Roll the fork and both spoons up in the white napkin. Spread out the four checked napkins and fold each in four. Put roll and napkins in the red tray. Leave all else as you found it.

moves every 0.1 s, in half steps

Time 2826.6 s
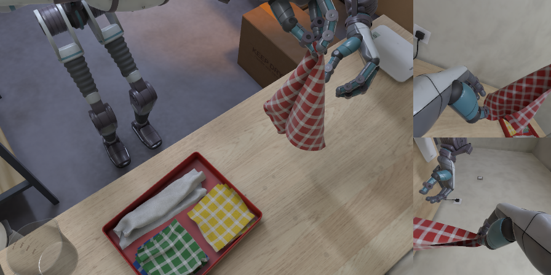C561 R549626368538542418592476530000t521555653i531566656m503560654e402584357 L577681390430541441436499577028t521467653i530418655m506418655e557650549

hold
hold
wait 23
L495500493500510500500t500499500m500501500
L489500489500518500500
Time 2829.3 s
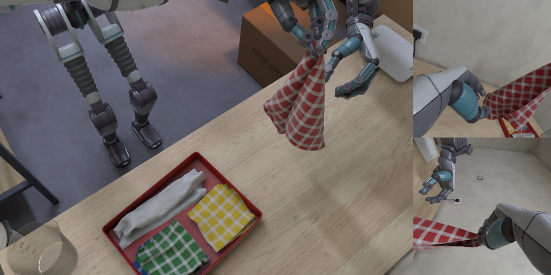C561 R548626368538542418592476530000t521555653i531567656m503560654e402584357 L576681390428541443438499578028t521466653i530418655m506418655e558651548

L484502480500524500500e510524459
L480504478500528500500e511532449
L476502476500532500500e510536441
L474498475500534500500e508536432
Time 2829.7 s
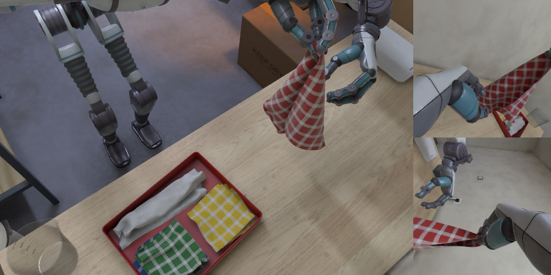C561 R549626368538542418592476530000t521555653i531567656m503559654e402584357 L571681386417541461457500590027t521466653i530418655m506419655e560657538

L470502473500532500500e507536430
L468504473500530500500
L470502475500526500500
L472500477500520500500e503518448
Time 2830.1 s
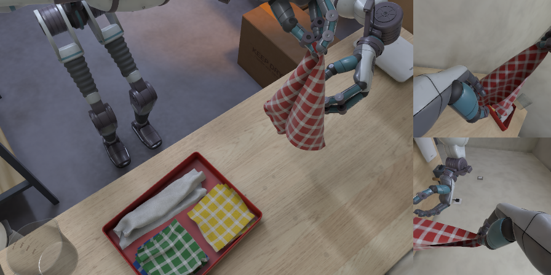C561 R549626368538542418592476530000t521555653i531567656m503559654e402584357 L565681382411541478476500597027t521466653i530418655m506419655e561662524

L470500481500514500500e499522464
L467502485500510500500e498518478
L465498491500508500500
L460500494502506500500
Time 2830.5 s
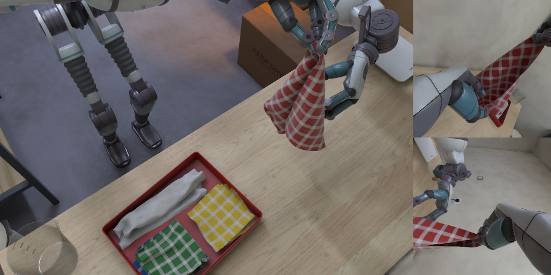C561 R549626368538542418592476530000t521555653i531567656m503559654e402584357 L557681379410541485483500599027t521466653i530418655m506419655e561666519

L460498498500506500500
L464500501
L470500501500504502500
L478500502
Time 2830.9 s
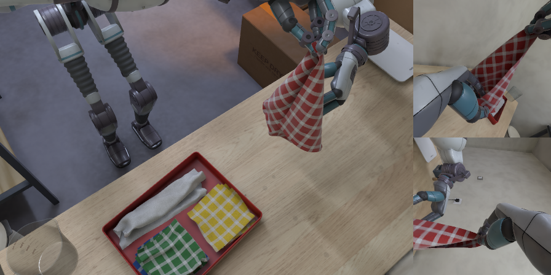C561 R548626368538542418592476530000t521555653i531567656m503559654e402584357 L550681379409540488486499599027t521466653i530418655m506419655e560666519

L486500501
hold
hold
hold
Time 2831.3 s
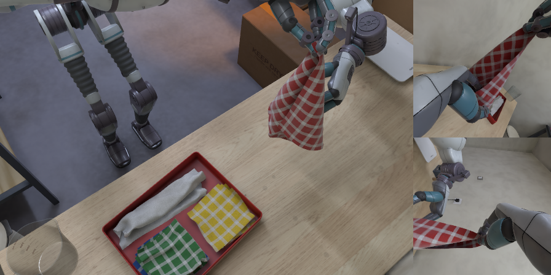C561 R548626368538542418592476530000t521555653i531567656m503559654e402584357 L549681379409540488487499599027t521466653i530418655m506419655e560666520

hold
hold
hold
hold
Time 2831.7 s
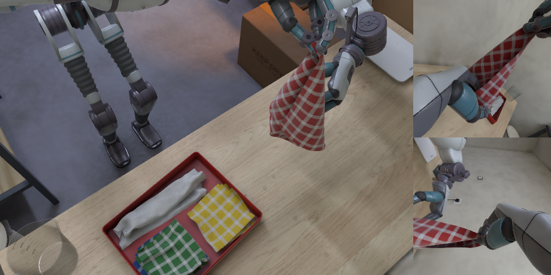C561 R548626368538542418592476530000t521555653i531567656m504559654e402584357 L549681379409540488487499599027t521466653i530418655m506419655e560666520

hold
hold
hold
hold
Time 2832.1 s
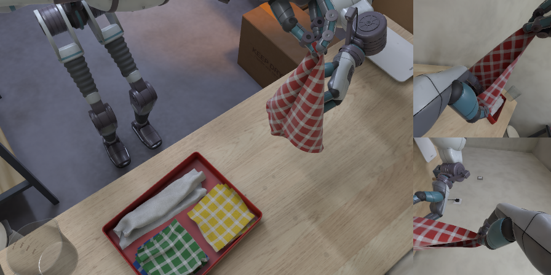C561 R549626368538542418592476530000t521555653i531567656m504559654e402584357 L549681379409540488487499599027t521466653i530418655m506419655e560666520

hold
hold
hold
hold
hold
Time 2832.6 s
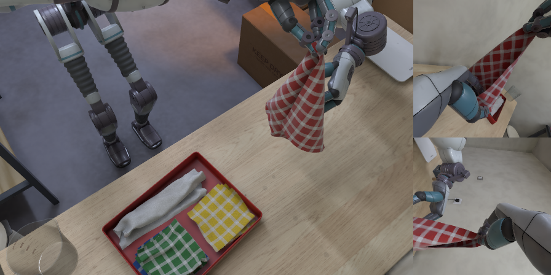C561 R549626368538542418592476530000t521555653i531567656m504559654e402584357 L549681379409540488487499599027t521466653i530418655m506419655e560666520

hold
hold
hold
hold
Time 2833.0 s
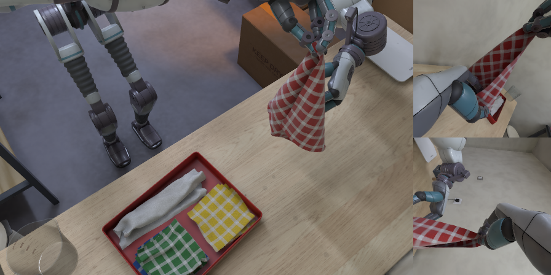C561 R549626368538542418592476530000t521555653i531567656m504559654e402584357 L549681379409540488487499599027t521466653i530418655m506419655e560666520

hold
hold
hold
hold
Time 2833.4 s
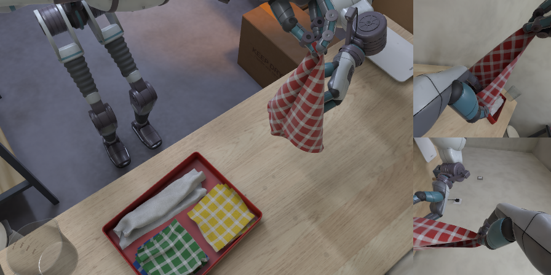C561 R549626368538542418592476530000t521555653i531567656m504559654e402584357 L549681379409540488487499599027t521466653i530418655m506419655e560666520

hold
hold
hold
hold
hold
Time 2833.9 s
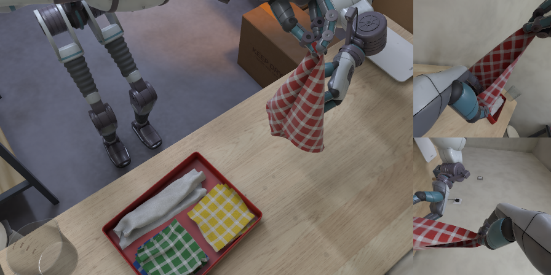C561 R549626368538542418592476530000t521555653i531567656m504559654e402584357 L549681379409540488487499599027t521466653i530418655m506419655e560666520

hold
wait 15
L504498500500500498500
L508498501
L510496501
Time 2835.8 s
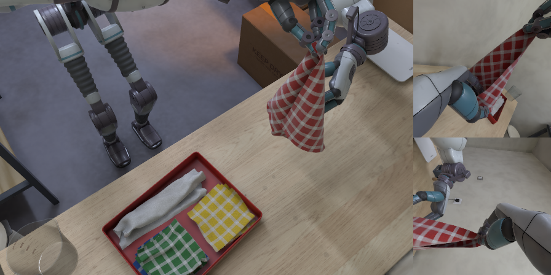C561 R548626368538542418592476530000t521555653i531567656m504559654e402584357 L550681380410541488487499599027t521466653i530418655m506419655e560666520

L508498501
L504498500498500500500
hold
L500500500
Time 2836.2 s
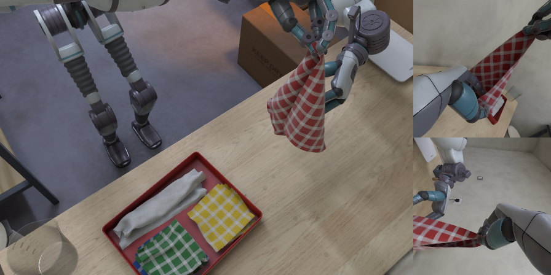C561 R549626368538542418592476530000t521555653i531567656m504559654e402584357 L551681380410541488487500599027t521466653i530418655m506419655e560666520

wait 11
Lt500498500i500503500m500503500
Lt500496500i500506500m500505500
Lt500496500i500506500m500505500
Lt500496500i500506500m500505500
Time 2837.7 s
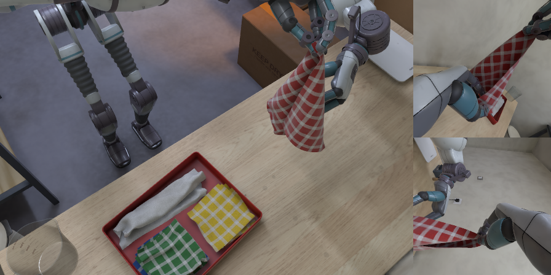C561 R549626368538542418592476530000t521555653i531567656m504559654e402584357 L551681380410541488487500599019t521462653i530423655m506423655e560666520

Lt500496500i500506500m500505500
Li500506500m500505500
Lt500496500i500507499m500505499
Lt500496500i500507499m500505499
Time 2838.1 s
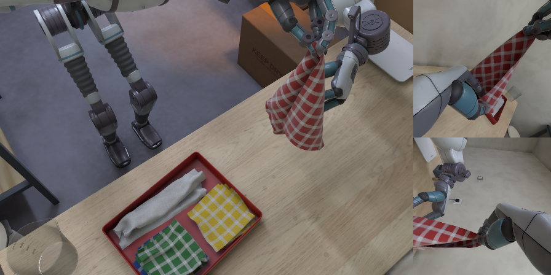C561 R549626368538542418592476530000t521555653i531567656m504559654e402584357 L551681380410541488487500599008t522458653i530430655m506429654e560666520

Lt500496500i500506500m500505500
Lt500496500i500503500
Lt500496500i500504500m500504500
Lt500496500i500504499m500505500
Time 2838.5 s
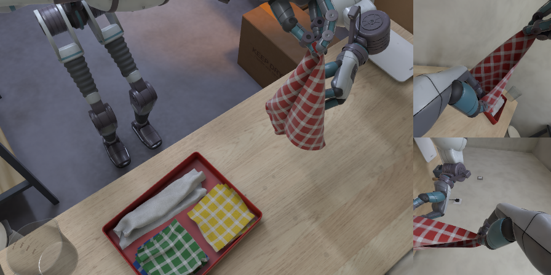C561 R549626368538542418592476530000t521555653i531567656m504559654e402584357 L551681380410541488487500599000t522454653i530435655m506434655e560666520

Lt500495500m500505500
Lt500494500
Lt500496499m500501499
Lt502482494i499513495m500506497
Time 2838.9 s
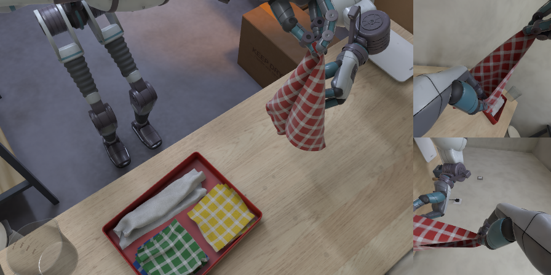C561 R549626368538542418592476530000t521555653i531567656m504559654e402584357 L551681380410541488487500599000t521453654i530436655m506438655e560666520

Lt504470488i498521491m501510495
Lt505464484i498526489m501512494
hold
hold
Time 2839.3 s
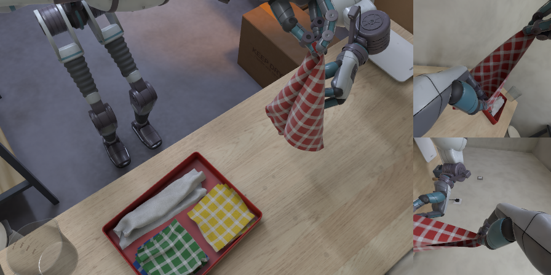C561 R549626368538542418592476530000t521555653i531567656m504559654e402584357 L551681380410541488487500599000t521452654i531439654m506441654e560666520

Lt505464484
hold
hold
hold
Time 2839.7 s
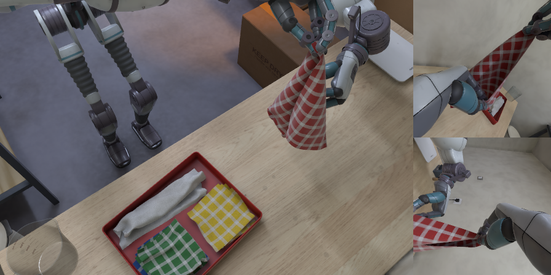C561 R549626368538542418592476530000t521555653i531567656m504559654e402584357 L551681380410541488487500599000t520452654i530439655m506441654e560666519

hold
hold
hold
hold
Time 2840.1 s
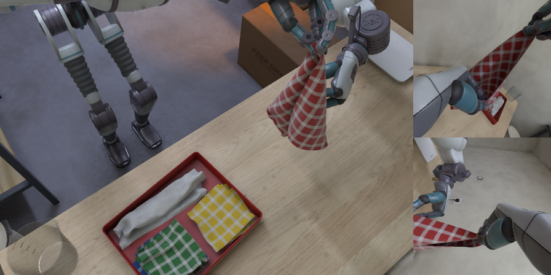C561 R549626368538542418592476530000t521555653i531567656m504559654e402584357 L551681380410541488487500599000t520452654i530439654m506441654e560666519

hold
hold
hold
hold
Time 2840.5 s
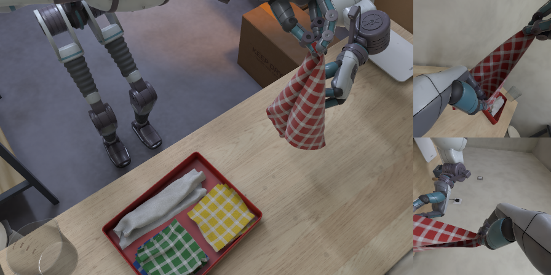C561 R549626368538542418592476530000t521555653i531567656m504559654e402584357 L551681380410541488487500599000t520452654i530439654m506441654e560666520

hold
hold
hold
hold
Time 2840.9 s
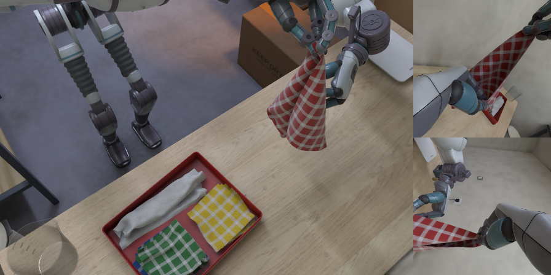C561 R549626368538542418592476530000t521555653i531567656m504559654e402584357 L551681380410541488487500599000t520452654i530439654m506441654e560666520

hold
hold
hold
hold
hold
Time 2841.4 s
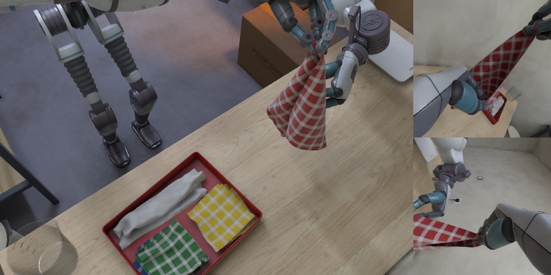C561 R549626368538542418592476530000t521555653i531567656m504559654e402584357 L551681380410541488487500599000t520452654i530439654m506441654e560666520

hold
hold
R494502499504504502500 L505496507500498496500
R488506501510508505500 L511492513503496490500
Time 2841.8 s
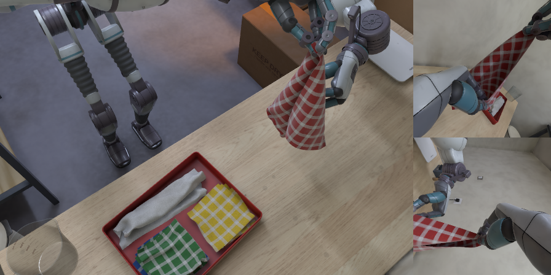C561 R548626368537543418593477529000t521555653i531567656m504559654e402584357 L551681380410542487486500599000t520452654i530439654m506441654e560666520

R482508504516512505500 L514488519503494486500
R480512504519514508500e499488508 L516488524503494484500
R476514504521514508500e499488508 L517486528504494480500e501468536
R473516506523516508500 L517482528504492478500e500464538
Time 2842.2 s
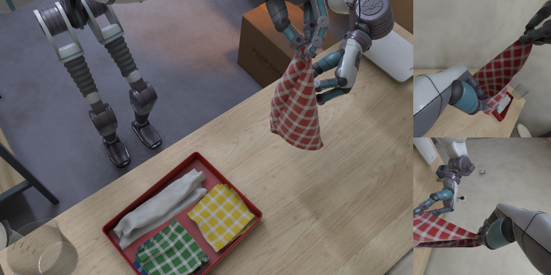C561 R543629369527555421596478518000t521555653i531567656m504559654e401582358 L555679384416552485482500598000t520452654i530439655m506441654e561661526

R471518505525518508500 L517480530504492478500e498466544
R469518505527520511500 L515484532506492476500
R469520507527522511500 L515482532506492474500
R469520509527522509500 L515478532506492474500
